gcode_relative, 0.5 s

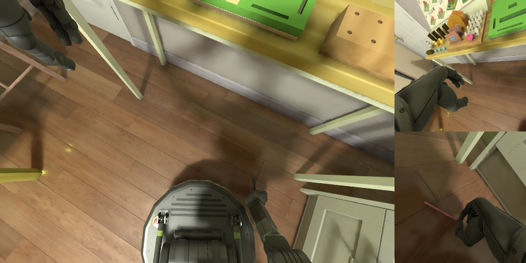R 188 -341 37, 1 12 -99, -8 -99 -12, 0, tips 17 39 106, 19 54 108, 6 45 65, -10 41 58, -22 41 52. L 478 196 824, 0 0 -100, -98 -21 0, 32, tips 15 -23 124, 24 -70 125, 7 -70 125, -10 -40 66, -21 -39 59. Base. Camera 313 2 985, 26 2 -96, 2 -100 -1

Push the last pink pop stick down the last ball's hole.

T1 G91 G1 X28.3 Y-3.0 Z39.9
T2 G91 G1 X0.0 Y0.0 Z0.0 A0.0 B0.0 C0.0 S31.7
